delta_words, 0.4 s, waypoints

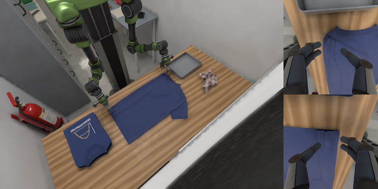R -362 947 478, 0 100 0, -70 0 71, 50, tips 0 -34 145, 12 33 146, -12 33 147. L 138 947 843, 0 100 0, 47 0 -88, 50, tips 0 34 145, 12 -33 147, -12 -33 147. Base. Camera 1049, -7 85 52, 100 8 0

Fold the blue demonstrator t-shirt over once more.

R right 1 up 1 away 3 tipaway 0 close 1t500500500i500501500m500500500 L right 1 away 3 tipaway 0 close 1t500501500i500500500m500500499 B511485498
